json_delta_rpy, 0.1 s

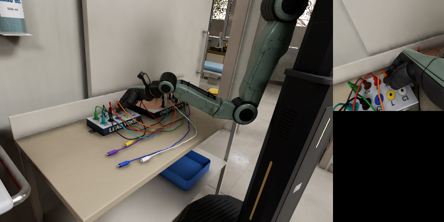R 431 461 56, 13 70 -70, 98 -21 -4, 0, tips 20 44 148, 22 68 150, 8 54 76, -13 52 67. Base. Camera -378 748 424, 76 -51 -40, -52 -85 9

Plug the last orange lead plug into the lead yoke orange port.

{"arm": {"position": {"x": 0.7, "y": 0.0, "z": 4.9}, "thumb": {"thumb_x": -3.8, "thumb_y": -18.7, "thumb_z": 12.4}, "index": {"index_x": -5.1, "index_y": 18.4, "index_z": 14.5}}}
